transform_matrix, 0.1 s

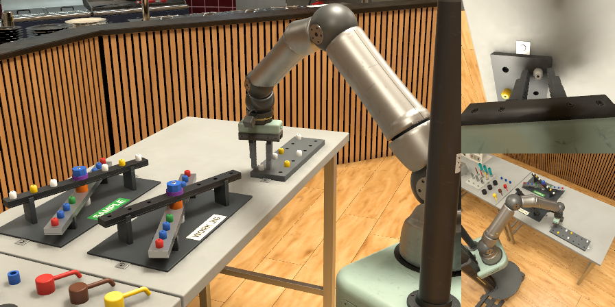R 621 -13 832, 0 0 -100, 79 61 0, 30. Base. Camera -646 965 1422, 78 -54 -33, -58 -81 -4
matrix: -0.614 0.789 0.001 0.621 0.789 0.614 0.002 -0.013 0.001 0.002 -1.000 0.832; gripper: 0.030
base: 0.000 0.000 0.000

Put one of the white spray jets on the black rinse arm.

matrix: -0.614 0.789 0.002 0.621 0.789 0.614 0.002 -0.013 0.001 0.002 -1.000 0.830
